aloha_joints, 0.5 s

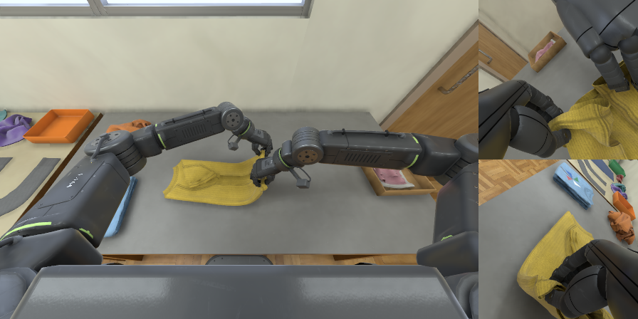R joints 81 52 -98 128 81 -50 -9, 365 -76 913, -1 -8 -100, 9 99 -8, 2, tips 14 34 103, 18 49 105, 4 48 105, -11 44 103, -23 45 92. L joints 70 20 -80 88 89 -54 -29, 484 -82 914, 0 -8 -100, -1 100 -8, 1, tips 14 -36 103, 18 -50 106, 3 -50 105, -11 -44 102, -23 -46 92. Torso joints 724. Base. Head 0 54. Camera 127 -1 1384, 58 0 -82, 0 -100 0
[1.213, 0.341, -1.401, 1.539, 1.551, -0.942, -0.501, 0.02, 0.014, -0.036, 0.103, 0.018, -0.050, 0.106, 0.003, -0.050, 0.105, -0.011, -0.044, 0.102, -0.023, -0.046, 0.092, 1.411, 0.905, -1.708, 2.239, 1.413, -0.867, -0.162, 0.02, 0.014, 0.034, 0.103, 0.018, 0.049, 0.105, 0.004, 0.048, 0.105, -0.011, 0.044, 0.103, -0.023, 0.045, 0.092, 0.724, 0.000, 0.000, 0.000, 0.000, 0.951]

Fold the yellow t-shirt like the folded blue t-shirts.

[1.197, 0.456, -1.332, 1.600, 1.650, -0.969, -0.603, 0.00, 0.014, -0.047, 0.098, 0.017, -0.039, 0.102, 0.004, -0.046, 0.103, -0.011, -0.044, 0.102, -0.023, -0.046, 0.092, 1.478, 0.746, -1.700, 2.205, 1.400, -0.937, -0.003, 0.00, 0.015, 0.047, 0.098, 0.017, 0.039, 0.101, 0.004, 0.045, 0.103, -0.011, 0.043, 0.103, -0.023, 0.045, 0.092, 0.725, 0.000, 0.000, 0.000, 0.001, 0.950]
